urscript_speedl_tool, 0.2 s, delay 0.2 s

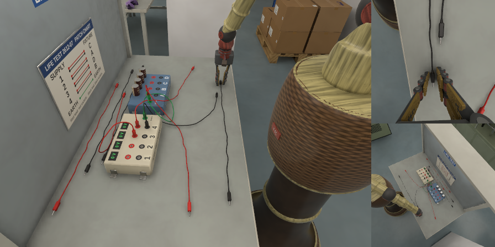R 199 708 1116, 0 100 8, -100 0 7, 22. Base. Camera 730, 0 68 73, 100 0 0

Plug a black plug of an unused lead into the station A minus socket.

speedl(in_tool([-0.002, 0.003, 0.005, -0.02, 0.03, 0.00]), a=5)
rq_move(255)
set_base([0.000, 0.000, 0.00])
